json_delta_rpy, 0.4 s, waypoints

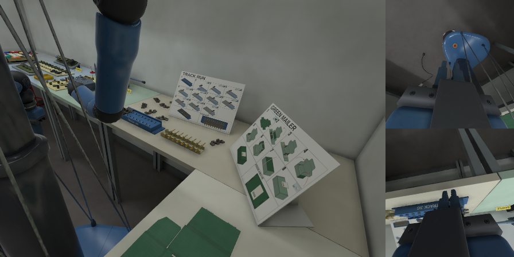R 482 83 38, 46 -26 -85, 50 87 0, 8. L 185 220 89, 0 0 -100, 0 -100 0, 17. Base. Camera -417 -417 547, 87 2 -49, 7 -99 9

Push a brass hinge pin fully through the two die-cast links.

{"right": {"position": {"x": 11.3, "y": -6.0, "z": 0.1}, "rotation": {"roll": -0.1, "pitch": 0.0, "yaw": 0.1}, "grip": 0.00}, "left": {"position": {"x": 0.0, "y": -0.1, "z": 0.0}}, "base": {"forward": -0.2, "left": 0.1, "turn_left": 0.0}}
